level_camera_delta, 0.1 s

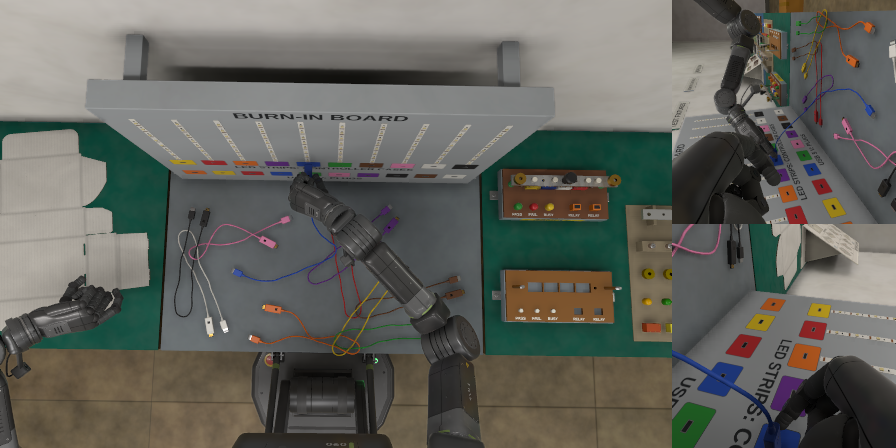R -54 1089 243, -1 61 80, -100 -1 0, 8, tips 15 31 124, 16 63 125, 7 45 63, -10 43 55, -22 42 50. L -470 1015 2, 20 63 75, -97 4 22, 44, tips 15 -4 123, 15 -81 114, 6 -44 75, -10 -40 67, -21 -39 60. Base. Camera 1275, 1 99 13, 100 -1 0

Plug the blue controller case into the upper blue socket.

R504485477499500501507t500494500i499505500m500499503r500499501l500498502 L501510499494480497485t500488485i501510493m500500500r500500500l501500500
